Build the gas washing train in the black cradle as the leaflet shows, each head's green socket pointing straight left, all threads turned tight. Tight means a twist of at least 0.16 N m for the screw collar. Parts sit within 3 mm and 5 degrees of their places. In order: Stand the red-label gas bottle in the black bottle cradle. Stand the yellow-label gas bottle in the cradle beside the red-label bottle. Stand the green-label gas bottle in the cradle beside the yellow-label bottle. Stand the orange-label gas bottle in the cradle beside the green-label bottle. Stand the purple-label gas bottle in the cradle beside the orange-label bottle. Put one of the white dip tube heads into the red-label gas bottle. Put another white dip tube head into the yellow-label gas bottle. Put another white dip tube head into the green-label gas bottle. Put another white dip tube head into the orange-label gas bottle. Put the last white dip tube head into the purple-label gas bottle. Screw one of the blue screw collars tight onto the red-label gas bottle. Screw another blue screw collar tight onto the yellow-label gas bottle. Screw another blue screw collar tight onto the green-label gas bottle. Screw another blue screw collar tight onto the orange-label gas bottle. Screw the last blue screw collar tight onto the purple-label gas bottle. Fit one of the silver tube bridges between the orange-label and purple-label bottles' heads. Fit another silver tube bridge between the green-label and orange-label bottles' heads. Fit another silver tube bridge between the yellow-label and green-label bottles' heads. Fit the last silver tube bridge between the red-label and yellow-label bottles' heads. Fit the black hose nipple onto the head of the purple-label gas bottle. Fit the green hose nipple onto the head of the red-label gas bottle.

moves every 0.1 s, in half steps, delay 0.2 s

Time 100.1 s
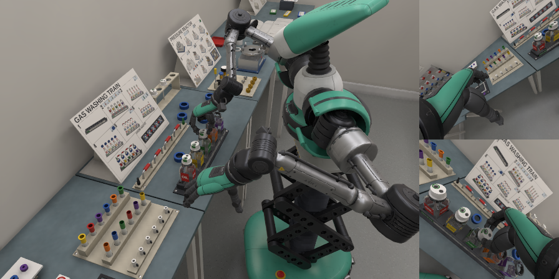C539 R488697506501600500402501518025t515526624i524566625m506566625r490543556l478541551e524620582 L496656380500600500593500464096t515512623i521394624m504394625r487393622l472396602e592644360

R500500500t500498500i500503500m500503500
Rt500494500i500505500m500505500r500499501l500499501
Rt500493500i500506500m500505500r500499502
Rt500495500m500504500r500498506l500499504
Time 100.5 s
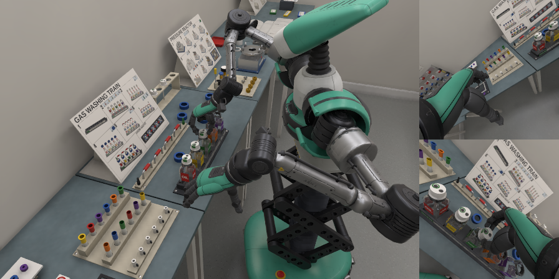C539 R488697506501600500402501518031t515524624i524570625m506570625r490543556l478541551e524621582 L496656381500600500593500464096t515512623i521394624m504394625r487393622l472396602e592644360

Rt500498500r500499504
Rl501499506
Rr500498503
Rr500498503l501499504
